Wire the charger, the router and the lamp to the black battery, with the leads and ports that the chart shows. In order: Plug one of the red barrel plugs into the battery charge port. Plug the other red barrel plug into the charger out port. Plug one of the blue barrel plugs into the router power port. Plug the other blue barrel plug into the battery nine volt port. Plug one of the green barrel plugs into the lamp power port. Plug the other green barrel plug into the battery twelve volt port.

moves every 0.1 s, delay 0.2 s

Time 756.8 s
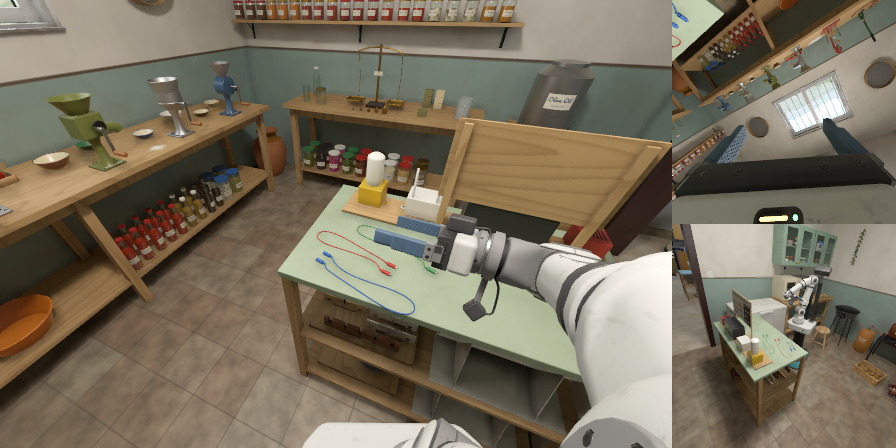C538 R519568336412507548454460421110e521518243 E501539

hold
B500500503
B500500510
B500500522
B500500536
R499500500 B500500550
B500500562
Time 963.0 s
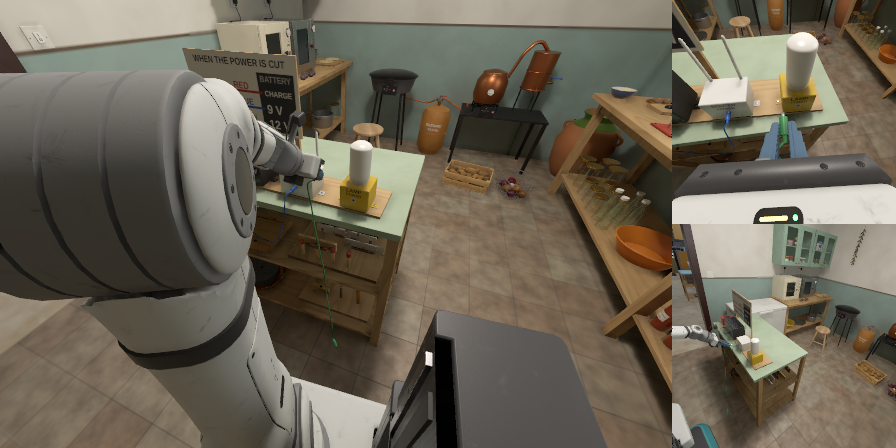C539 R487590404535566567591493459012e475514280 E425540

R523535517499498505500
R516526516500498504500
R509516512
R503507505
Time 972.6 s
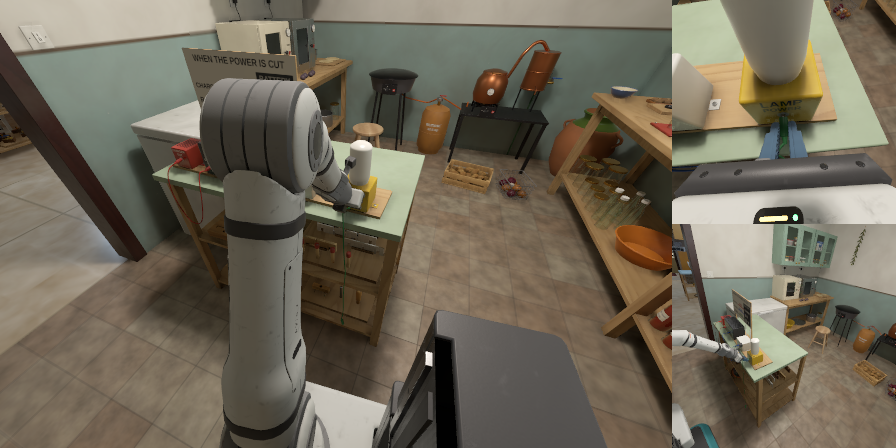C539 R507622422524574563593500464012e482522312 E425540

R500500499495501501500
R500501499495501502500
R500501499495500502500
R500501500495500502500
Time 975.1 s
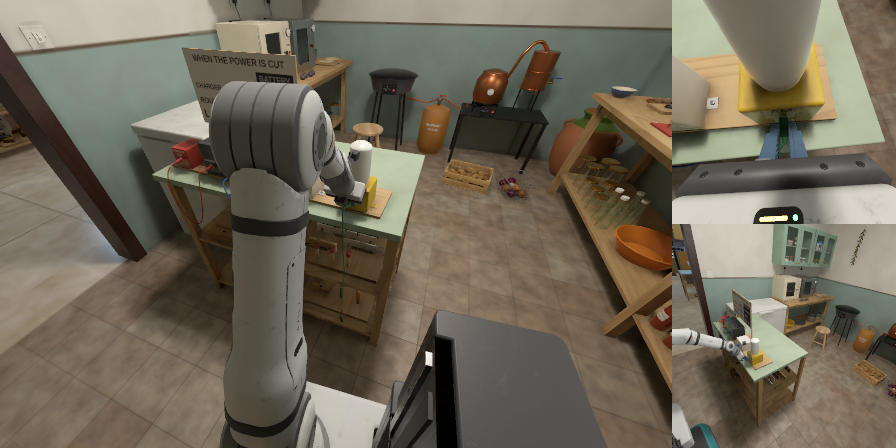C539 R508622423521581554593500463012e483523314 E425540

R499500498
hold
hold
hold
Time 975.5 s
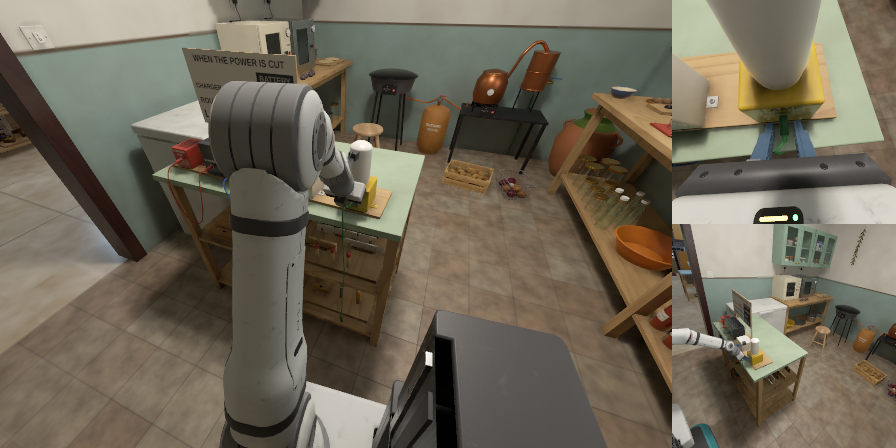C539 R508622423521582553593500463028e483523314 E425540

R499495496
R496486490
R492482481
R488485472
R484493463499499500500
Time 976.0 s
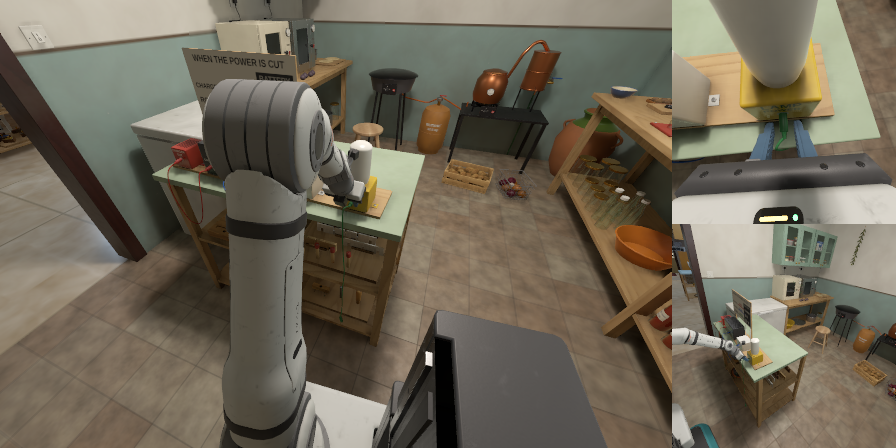C539 R507618420521582553593500463028e481520308 E425540

R481502455498498499500
R481513455496496497500
R484523459491493494500
R489531469488491492503
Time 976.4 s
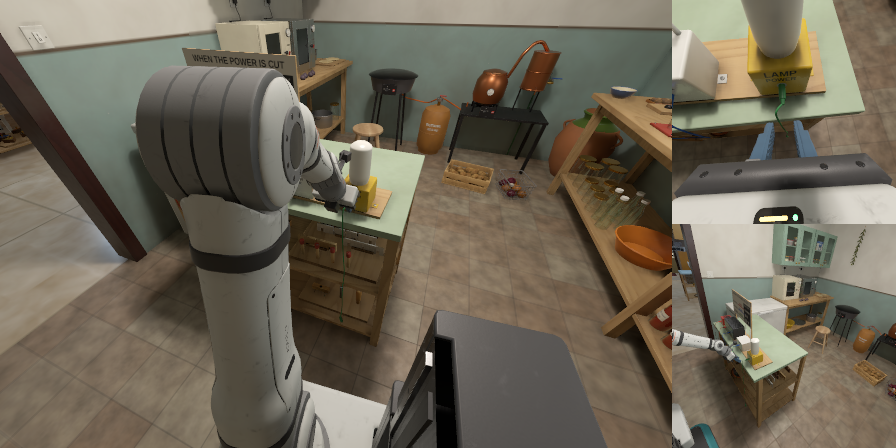C539 R500616402521582553594498466028e478516294 E425540

R494534479487490491500
R497536485486490491500
R499536488486490492500
R500535490486490492500
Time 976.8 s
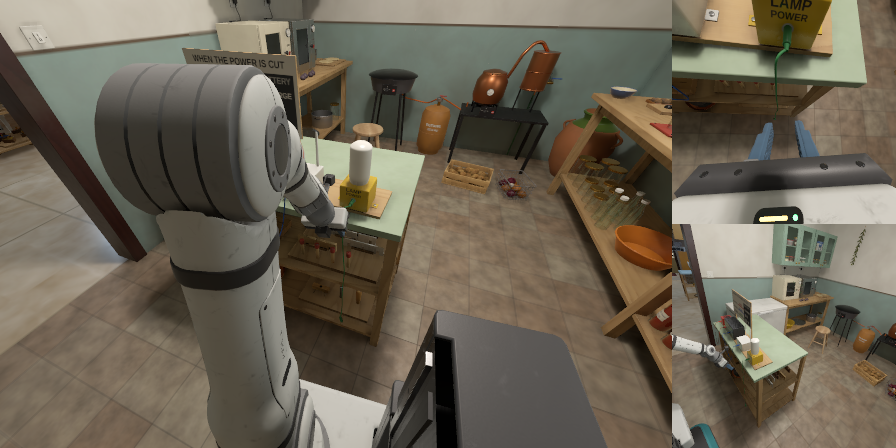C539 R496630390525587541596481481031e477517298 E425540

R501535491487489492500
R501535491487489491500
R501534491487489492500
R501534492487488492503
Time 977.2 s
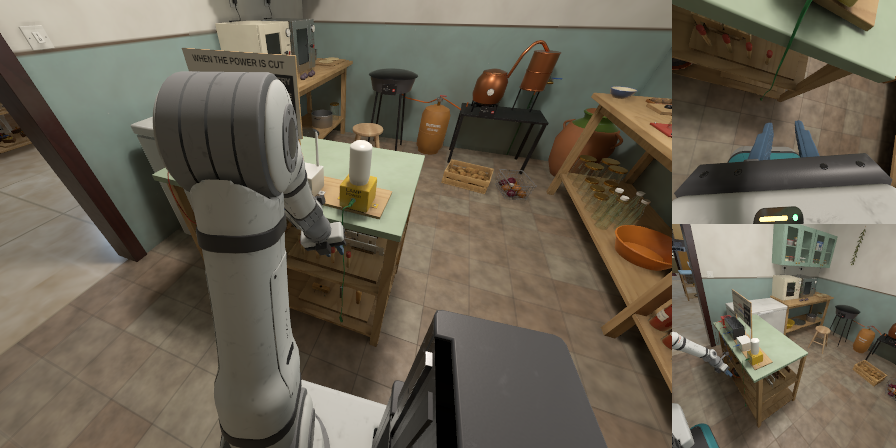C539 R496645385531591528594467502031e477521311 E425540

R502534492487488492500
R502535493487488492500
R502535494488488492500
R502535494488488493500
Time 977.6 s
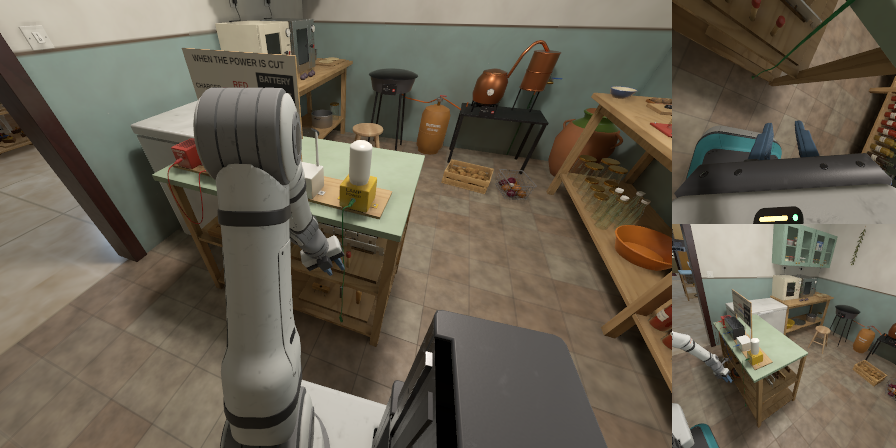C539 R497660381539591516587458526034e475528326 E425540

R502534494488487493500
R502534494488487493500
R502535494489487493500
R502536495489486493503
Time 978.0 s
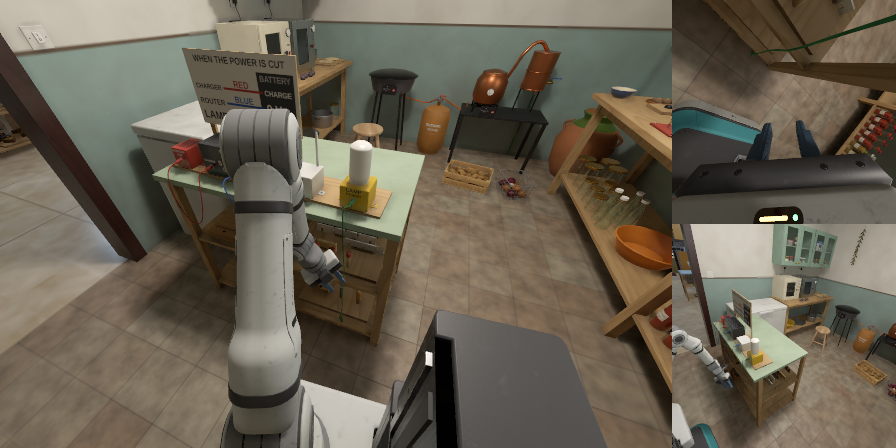C539 R498675379547588508575456550034e472539340 E425540

R502537496489486493500
R502537496489486494504
R503537496489485494500
R503538496490485494500
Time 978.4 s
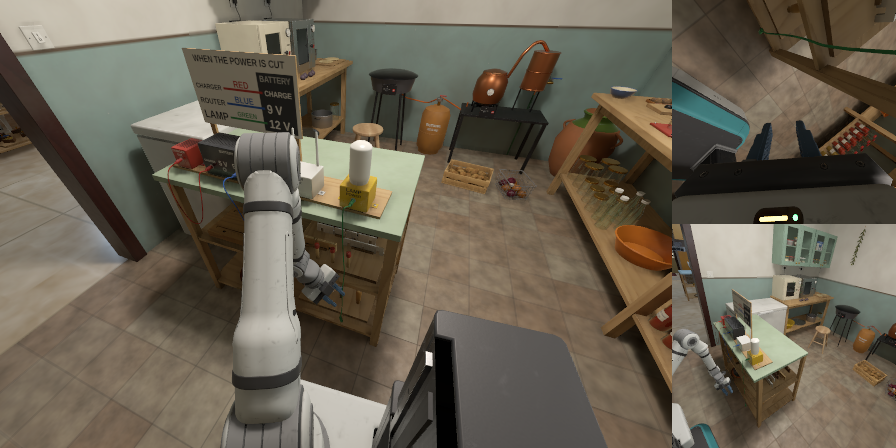C539 R499691376555584504557459571038e469554354 E425540

R503540496491485495500
R503541497491484495500
R503542497491484495500
R502543498491484495504
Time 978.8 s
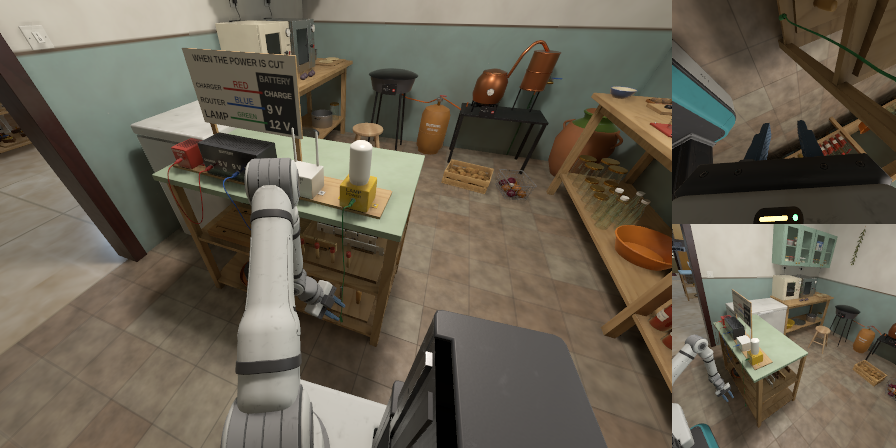C539 R501709375561579505536467588038e466572364 E425540

R503544499492484496500
R503547499493483496500
R503549499493482496500
R503551500494482497503
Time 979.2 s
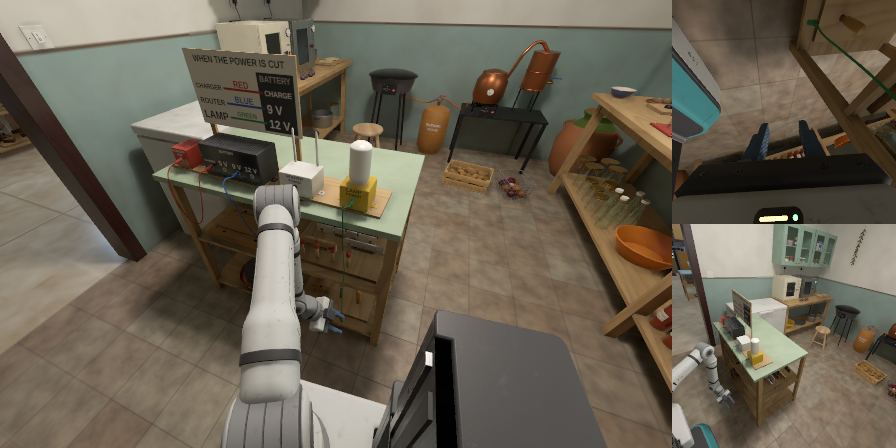C539 R502728374565576510511478597042e464593372 E425540

R503553501495482498500
R503553502496483498500
R502552503498484499500
R502545504500486499500
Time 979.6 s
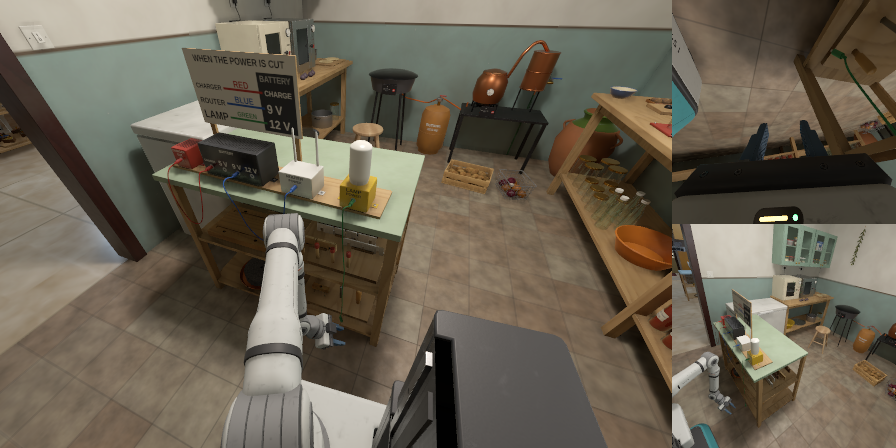C539 R504751374564574521483487598045e466618374 E425540

R502534504500489499500
R501520503500493500500
R500508502
hold
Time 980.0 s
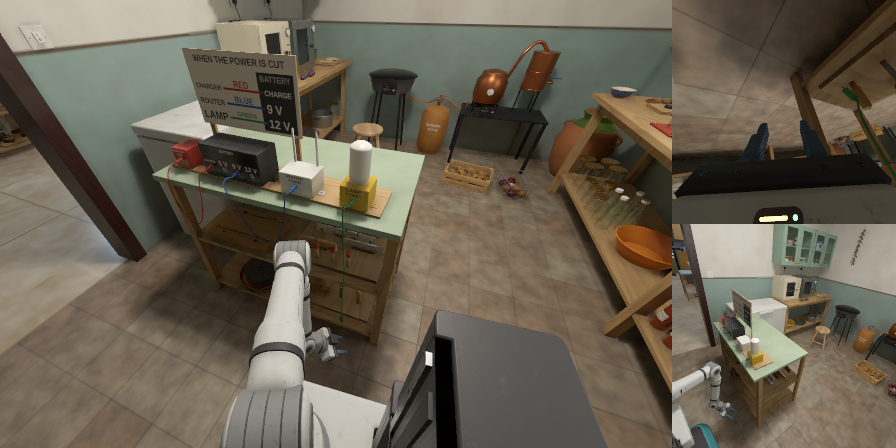C539 R505769376560573531465489593045e469634372 E425540

R500500500
hold
R498500503500498500500
R494501508500495499500
R490503513499491498500
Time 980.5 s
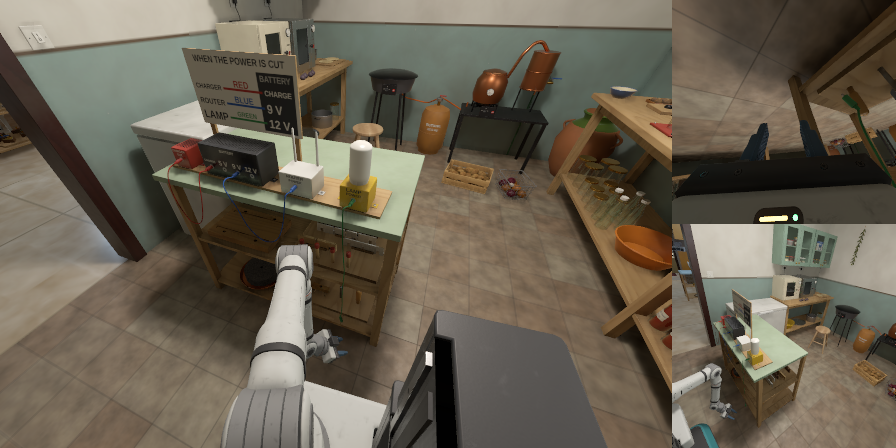C539 R505770376560573533464489592045e469634372 E425540

R486504518498487497500
R483504522498485496500
R482504524498484496500
R483505523498484496500
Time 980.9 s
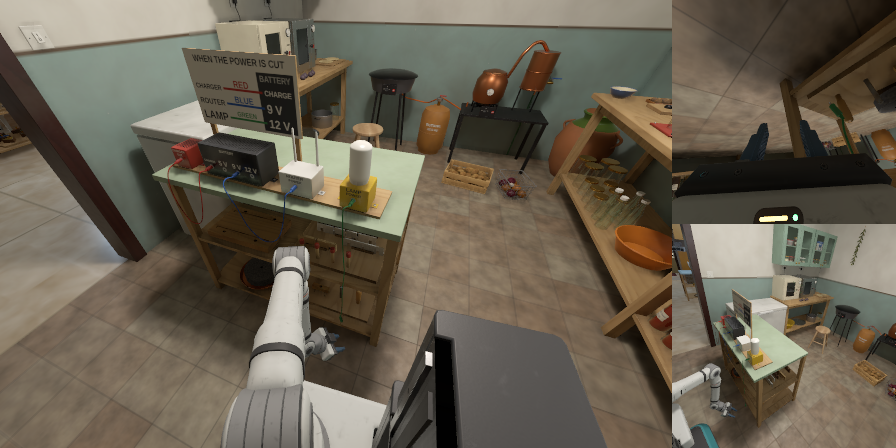C539 R499771383556572540449492586045e465637371 E425540

R483505522498485497500
R485504519498487497500
R489502514499491498500
R493501508499494499500
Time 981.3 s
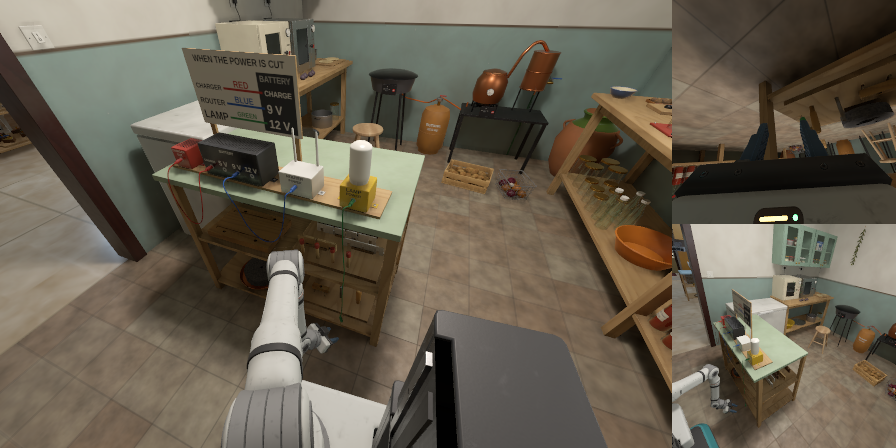C539 R492773392550571550431498572045e462639370 E425540

hold
R500500501
hold
hold
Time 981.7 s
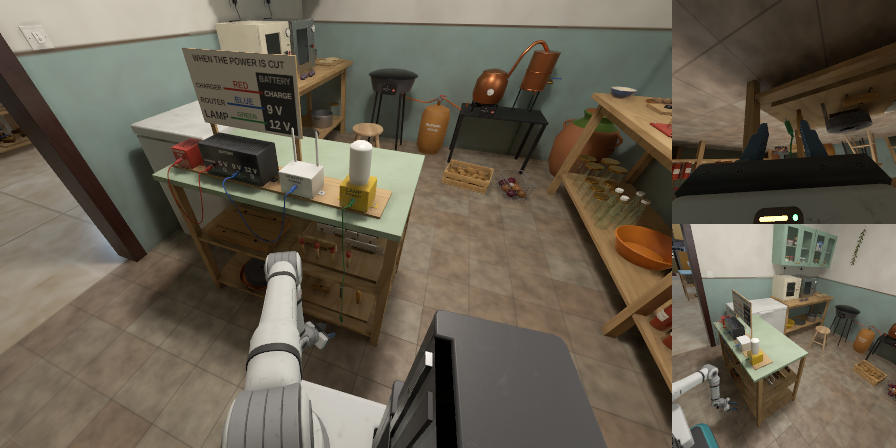C539 R489774395547571553425500567045e461639370 E425540

R504503505499500497500
R508507511498500493500
R513510516497500489500
R515512519497500487500
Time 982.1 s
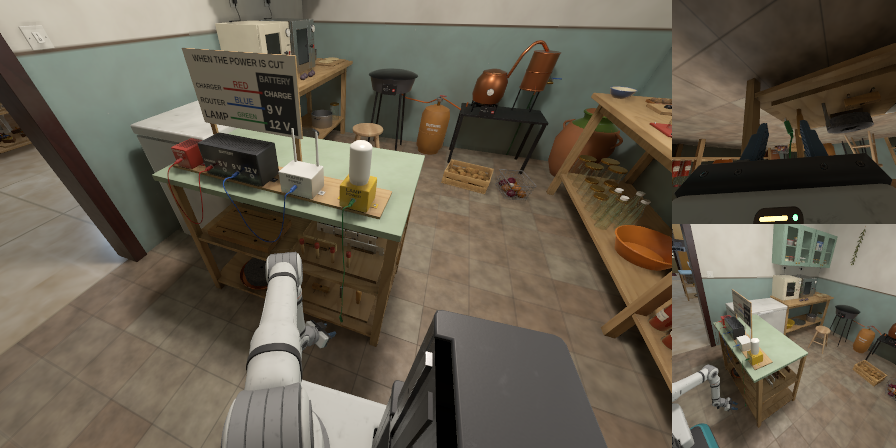C539 R491776398551569552426504567045e461642369 E425540

R515511520497500488500
R514508518497500490496
R513504516498499494500
R512501514500499497492
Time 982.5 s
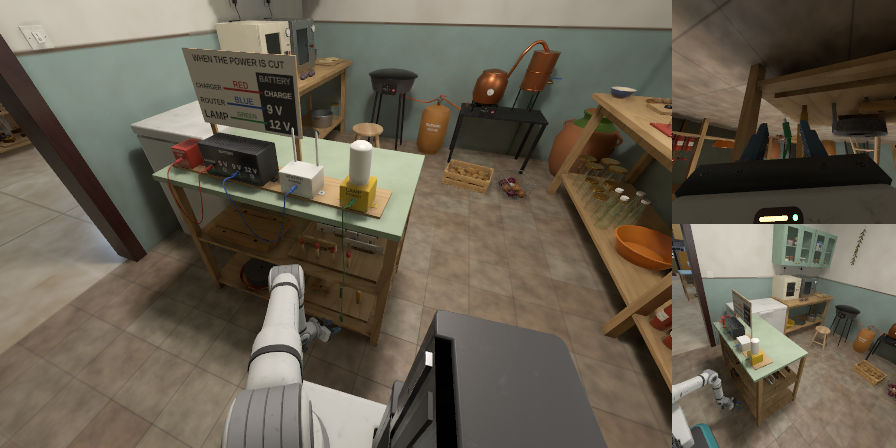C539 R497780406562561549428520566045e463652366 E425540

R511499512500500499500
R509498509
R505498506
hold
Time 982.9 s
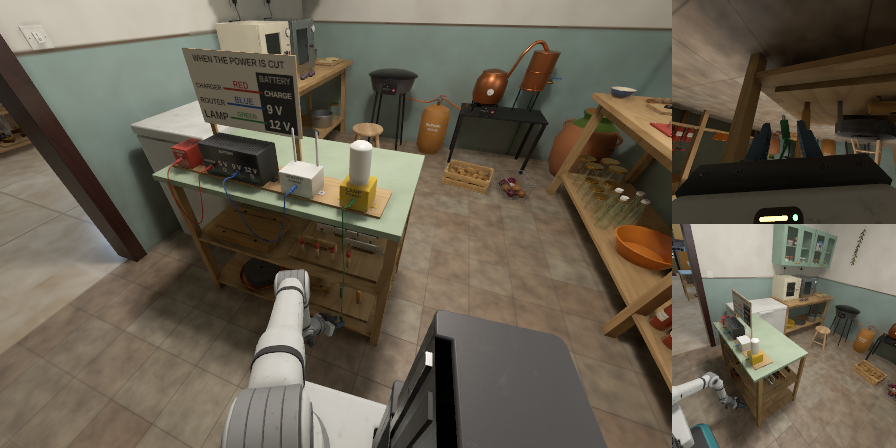C539 R502780412563560549428523565037e467654366 E425540

hold
R500500500500500500463
hold
hold
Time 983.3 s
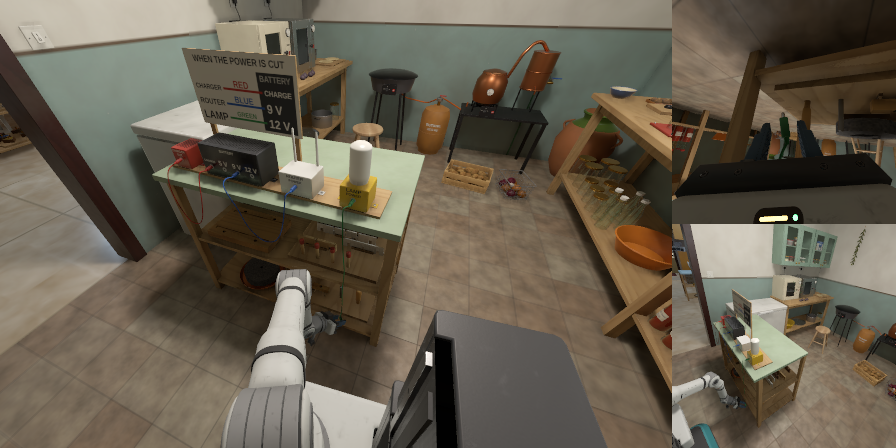C539 R502780412563560549428523565033e467654366 E425540

hold
hold
hold
hold
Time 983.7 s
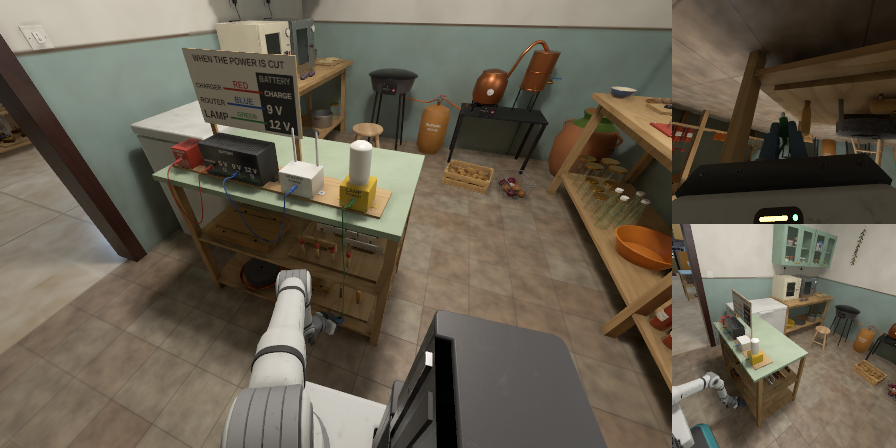C539 R502780412563560549428523565012e467654366 E425540

hold
hold
R497489495500503501500
R494477489500506503500
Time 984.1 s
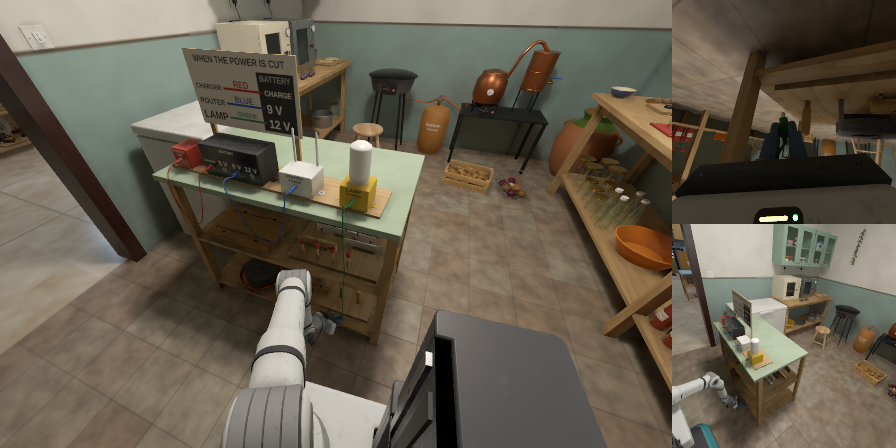C539 R502780412563560549428523565012e467654366 E425540

R489465487502509504500
R484457486503511505500
R480452487504511505500
R479450490506511505500
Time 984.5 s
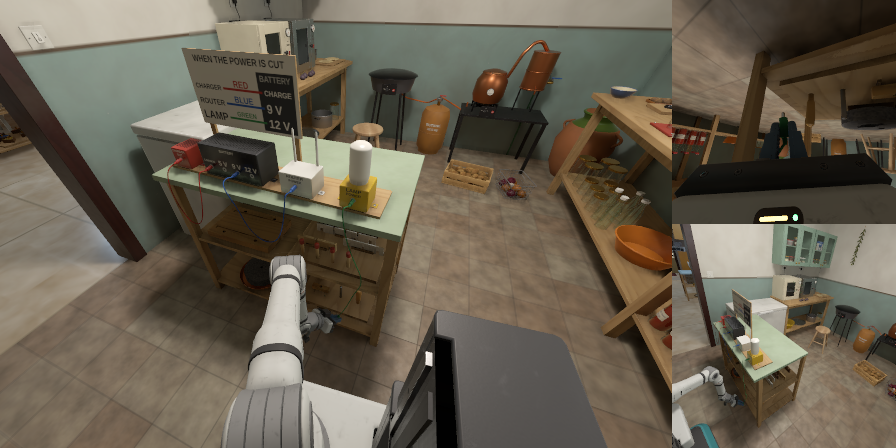C539 R498766407565563543435517574012e462637371 E425540

R477451493507511505500
R475451495509512505500
R473451496510512505500
R472452498511511506500
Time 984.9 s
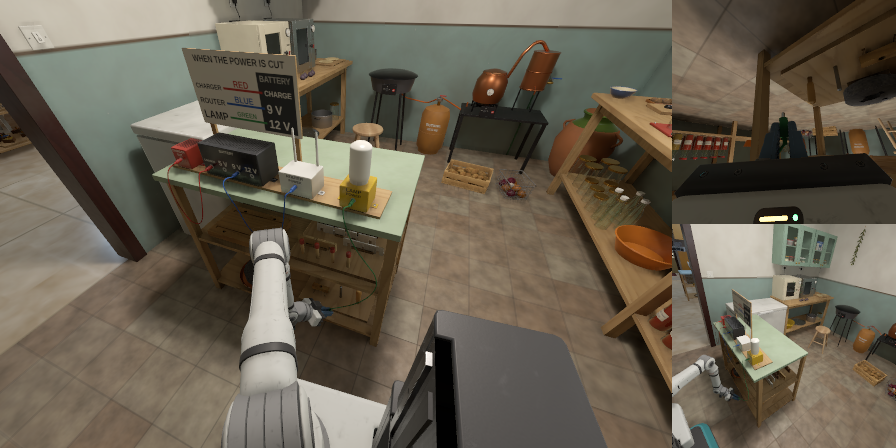C539 R488745403567563539447503585012e451615371 E425540

R472452500512511506500
R472453501513511507500
R471454503513511507500
R472456504514510508500
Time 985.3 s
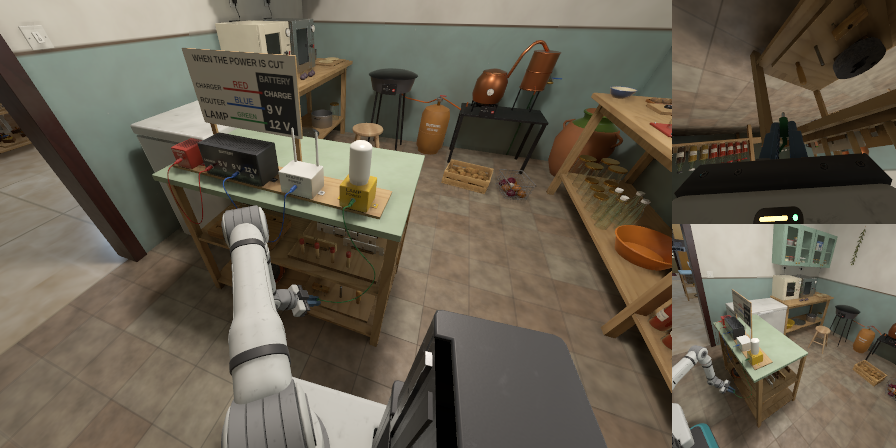C539 R476724403567563540462483591012e442595366 E425540

R473458505514510508500
R474459505513510508500
R474461505513510509500
R475463506513510509500
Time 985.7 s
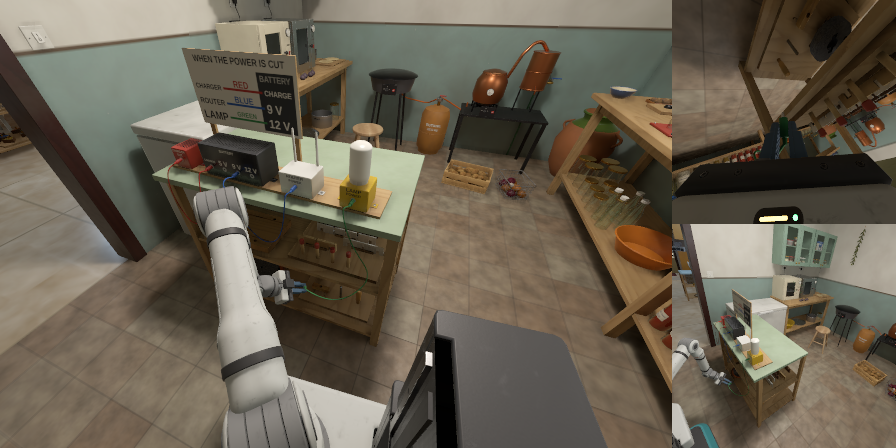C539 R464705404566563542480460590012e436578359 E425540

R476464507513509509500
R476465507513509510500
R477466507513510510500
R477467507513510510500
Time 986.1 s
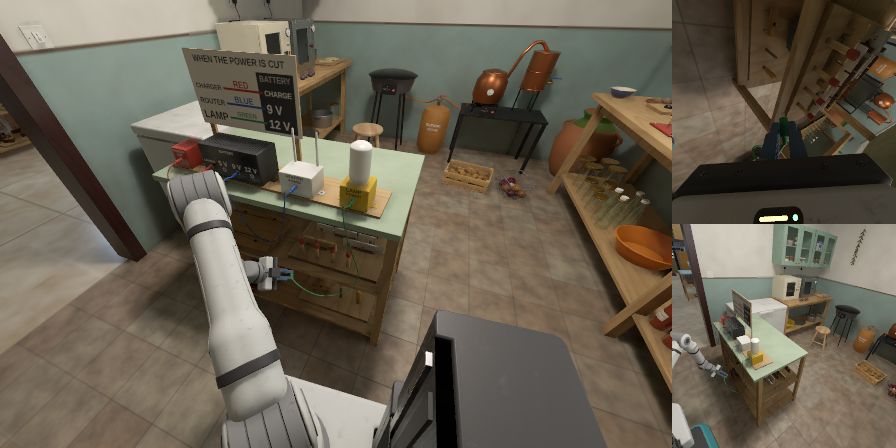C539 R453689407562563546500442581012e433565351 E425540

R478467508512509511500
R478467508512509511500
R478468509512509511500
R479470509512509511500
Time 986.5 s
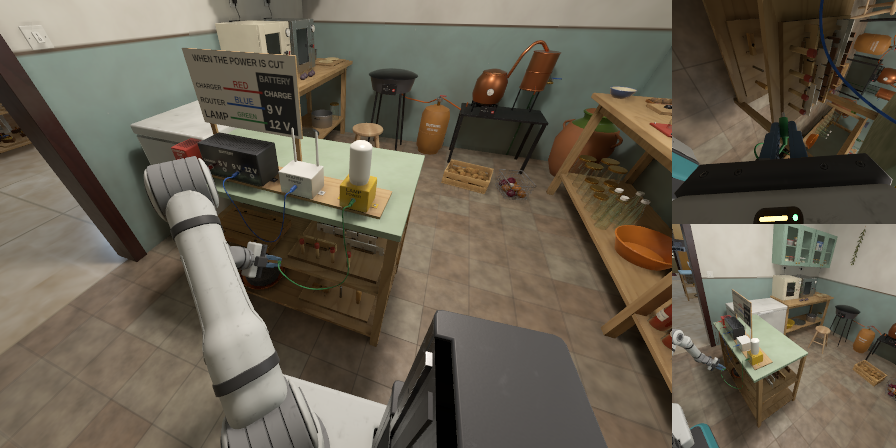C539 R443675410559565549522430568012e433556343 E425540

R479470509511509512500
R479469510511509512500
R480470510511509512500
R480471510511509513500
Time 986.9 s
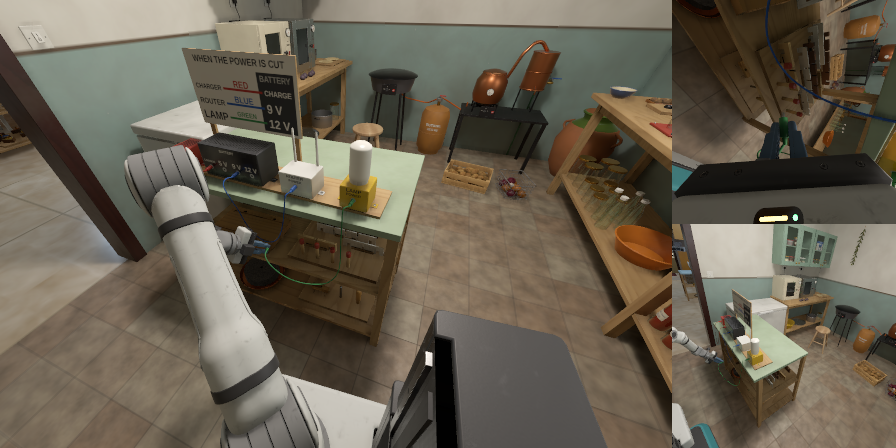C539 R433662414554566552543425550012e433549337 E425540

R480471511510509513500
R481471511510509513500
R481471512510509513500
R481471512509509513500
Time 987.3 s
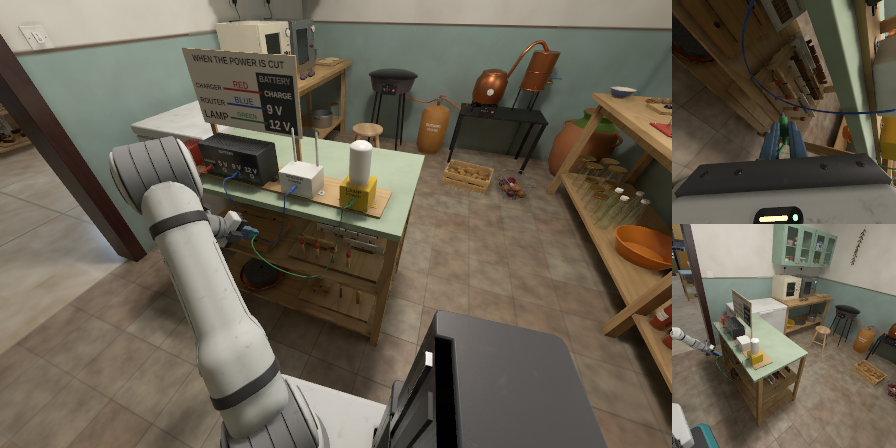C539 R424649419548568555564429531012e435544332 E425540

R482472513509509514500
R483472513509509514500
R483472514509509514500
R484472515509509514500
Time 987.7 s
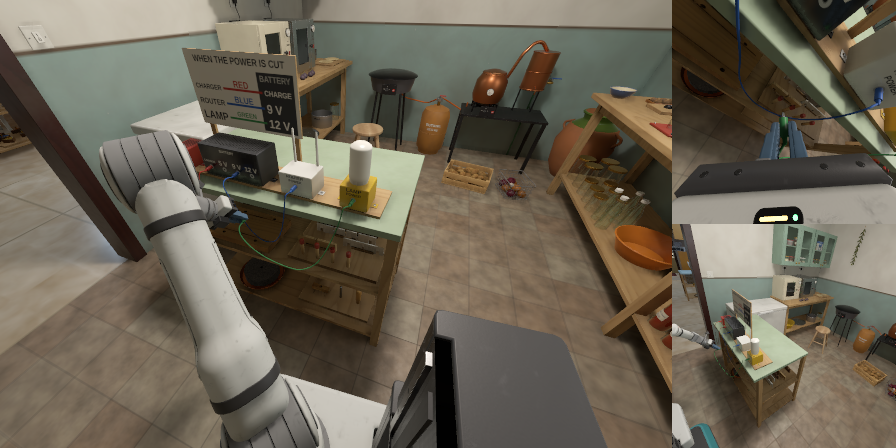C539 R416637424542570558580442512012e436541329 E425540

R485473516509509514500
R485474517508509514500
R487474518508509514500
R489474519508509514500
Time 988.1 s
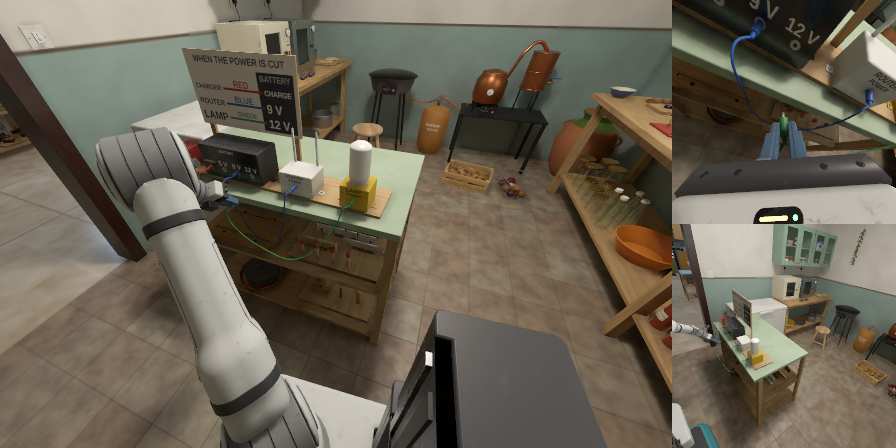C539 R409625431535571561591460493012e437540329 E425540

R491475521508509514500
R493476522508510514500
R496479523507510514500
R499481523506509513500
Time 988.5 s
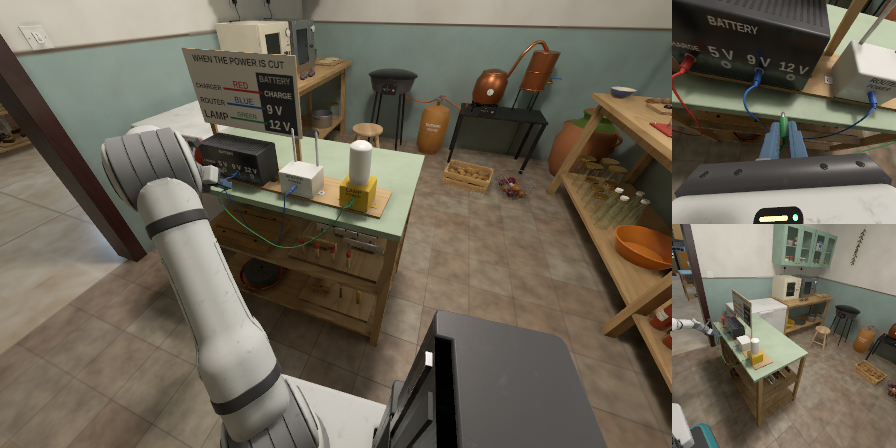C539 R404614440530571564595482476012e437541330 E425540

R502487520505507510500
R504492514504506507500
R503496507
R501498502
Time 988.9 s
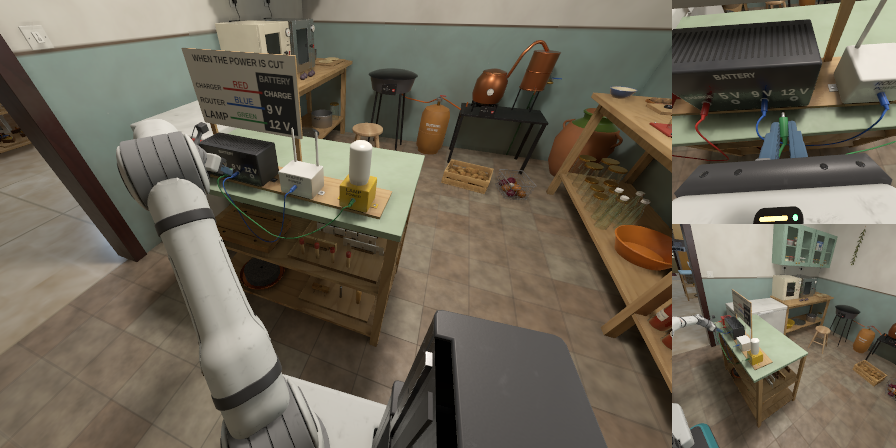C539 R405608449526570566593499464012e438543334 E425540

hold
hold
hold
hold
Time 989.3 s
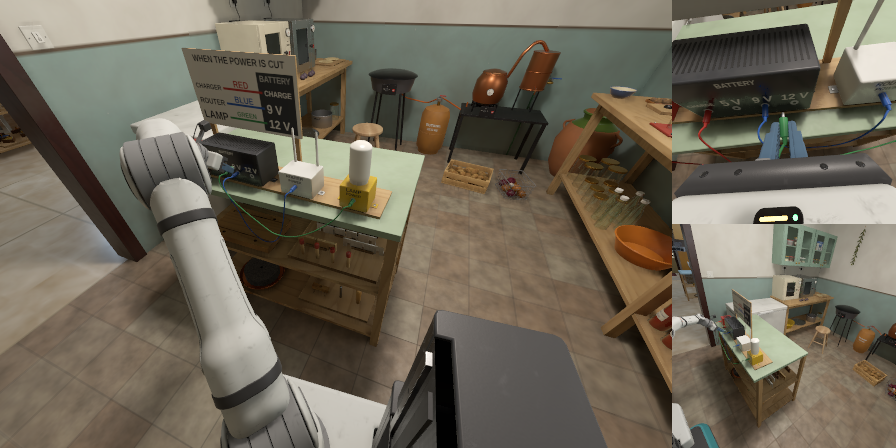C539 R405608449526570566593500463012e438543334 E425540

hold
hold
hold
hold
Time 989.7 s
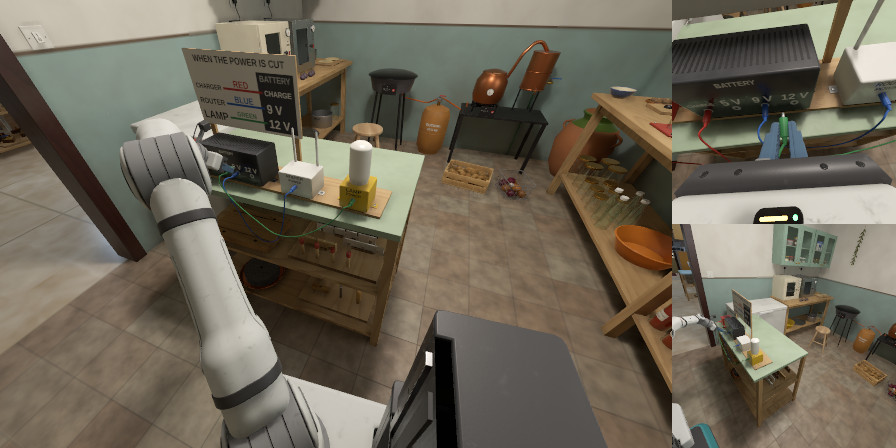C539 R405608449526570566593500463012e438543334 E425540

R506508503498500501500
R511518506496500502500
R515523509495500502500
R515524509494500502500
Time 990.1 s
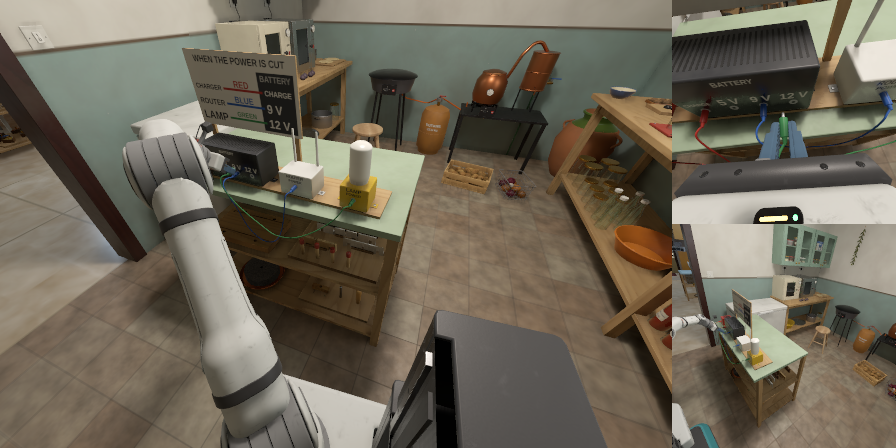C539 R407612451525572564593500463012e439545336 E425540

R514520509495499502500
R512516509496499502500
R509510509
R506505509
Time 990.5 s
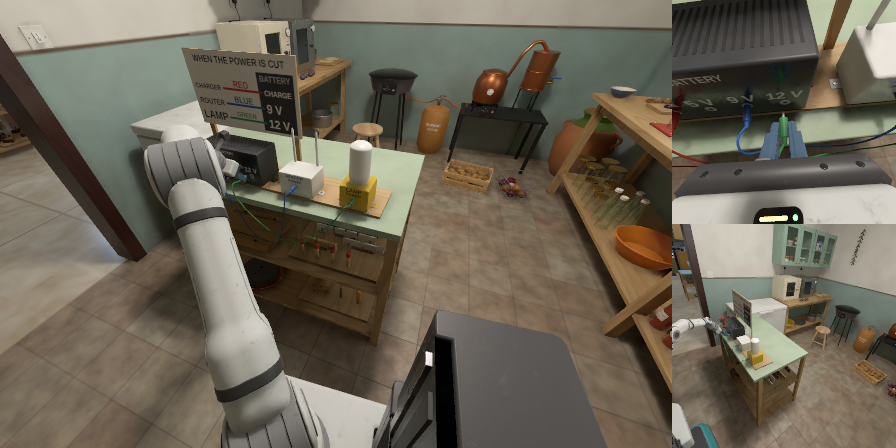C539 R413621455523578559593500464012e441548341 E425540

R504502508
R503502507
R503501507
R503500507
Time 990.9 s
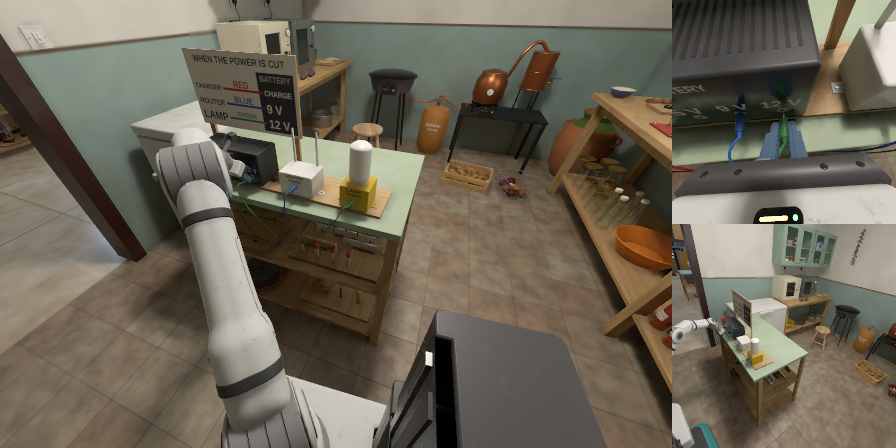C539 R415622458523578558593500464012e442551344 E425540

R504501508
R505501510
R506501512
R506501512
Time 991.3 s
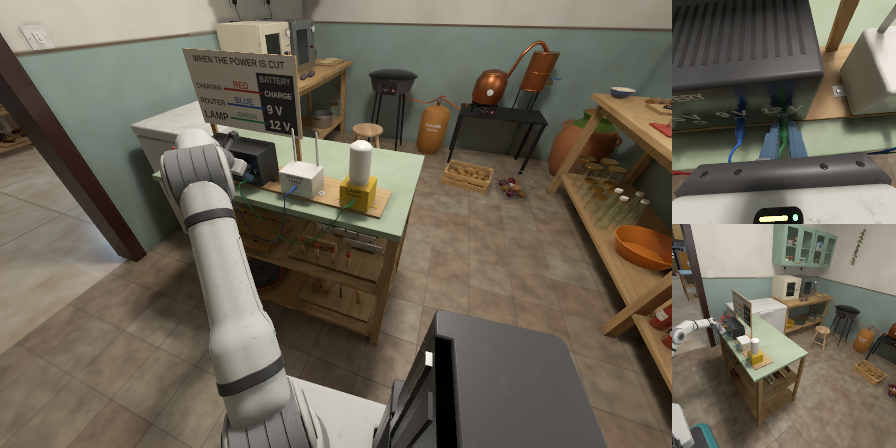C539 R416622461522579558593500464012e442553346 E425540

R506501511
hold
hold
R504502508
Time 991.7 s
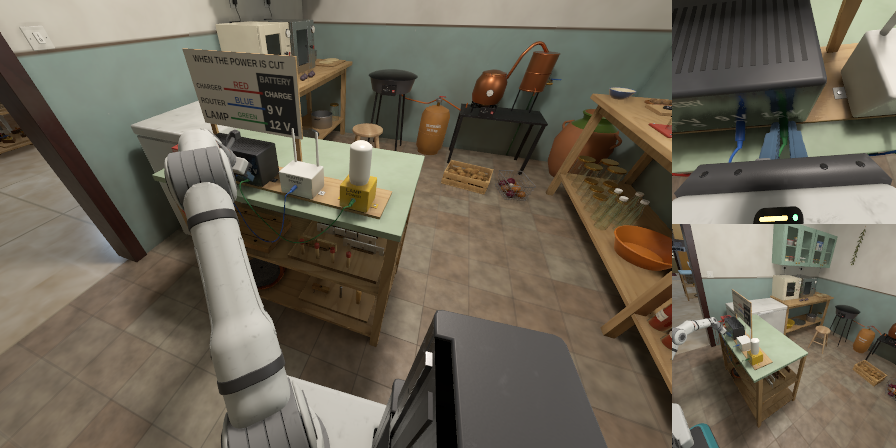C539 R416622461522580556593500464012e442554347 E425540

R503502504
R501502500
R500501498
R500501497
hold
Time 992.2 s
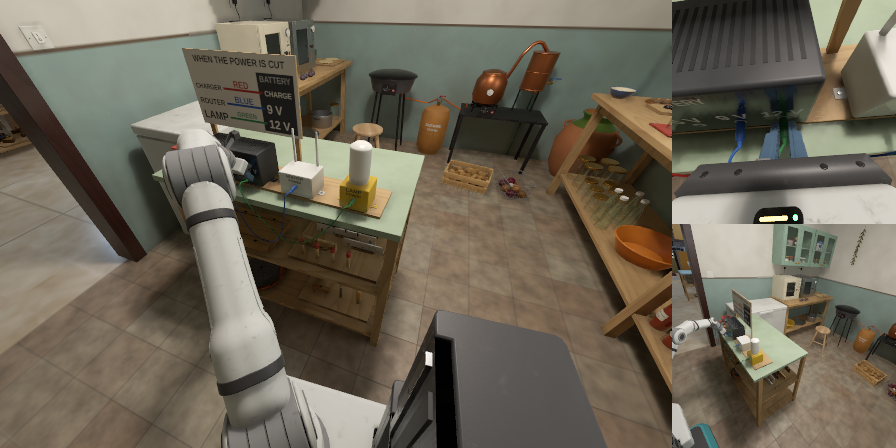C539 R416622461522578559593500464012e442552345 E425540

hold
R500501497499501500516
hold
hold
hold
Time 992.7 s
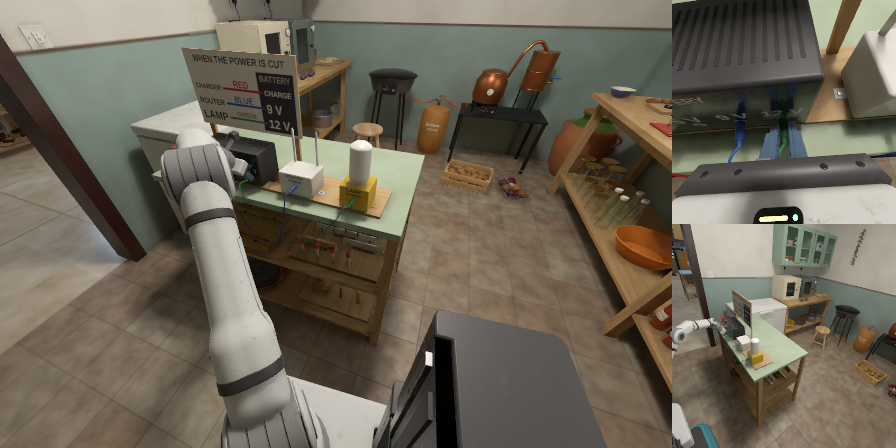C539 R416622460522578559593501464012e442552345 E425540

hold
hold
R498495496
R496487490
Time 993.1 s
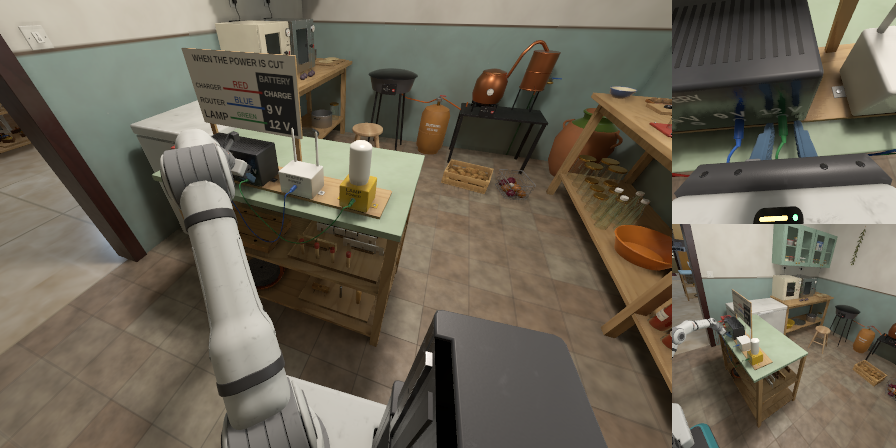C539 R416623460523578558593500463028e442552345 E425540

R493478484500500500512
R492473480
R490468476500500500537
R488463471
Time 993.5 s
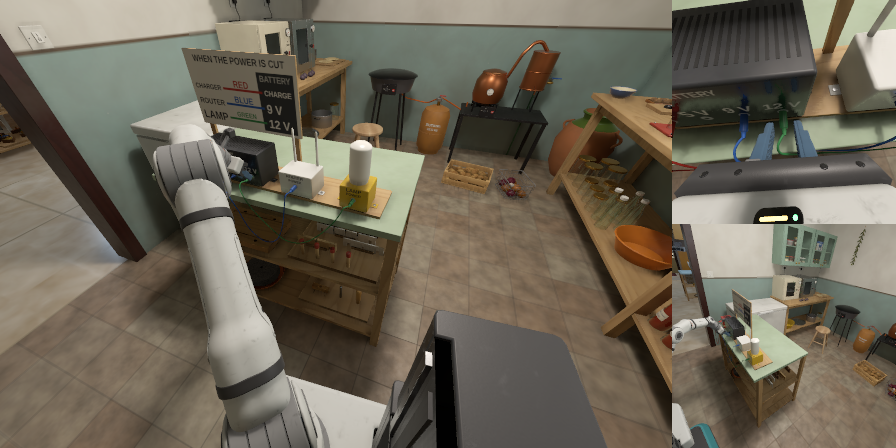C539 R414617456523578558593500464028e442548341 E425540

R487460469500500500540
R487460470500500500535
R489466475500500500537
R491474481
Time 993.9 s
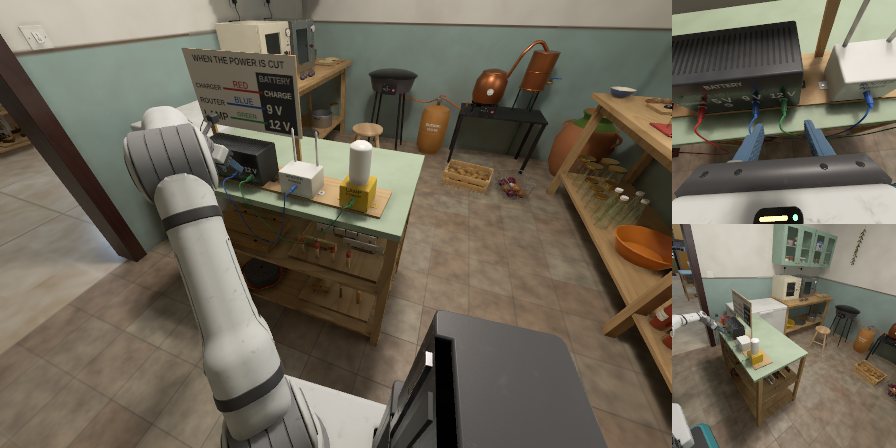C539 R408599442522578559593500464066e443536328 E425540

R494484488
hold
R500499499
hold
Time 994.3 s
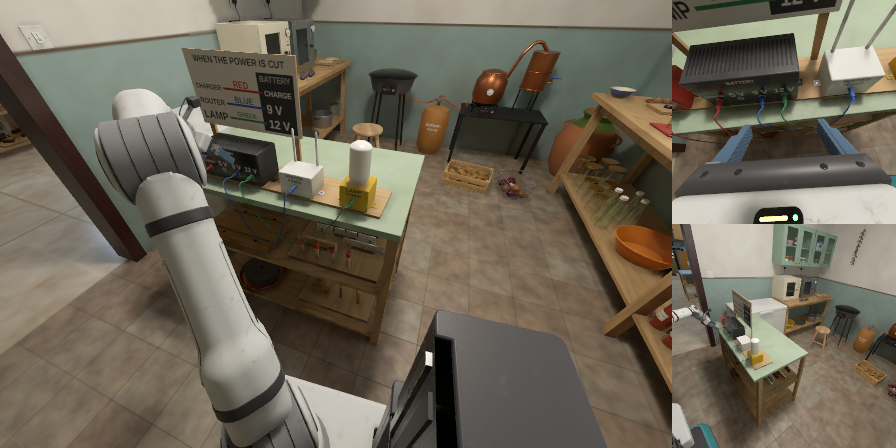C539 R405590435522578559593500464099e443533323 E425540

hold
hold
hold
hold
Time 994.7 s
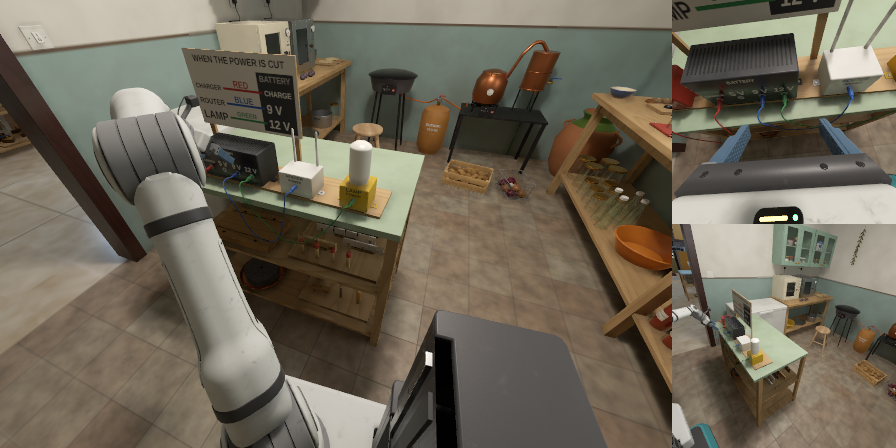C539 R405590435523578559593500464099e443533323 E425540

hold
hold
hold
hold
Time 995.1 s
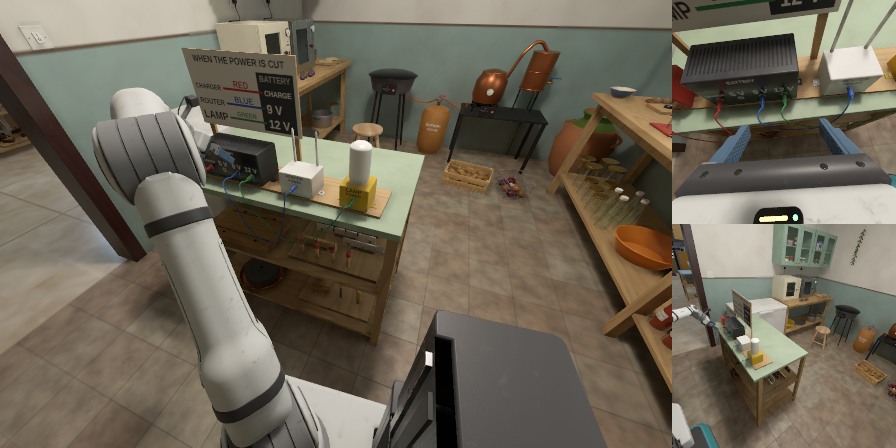C539 R405590435523578559593500464099e443533323 E425540

done
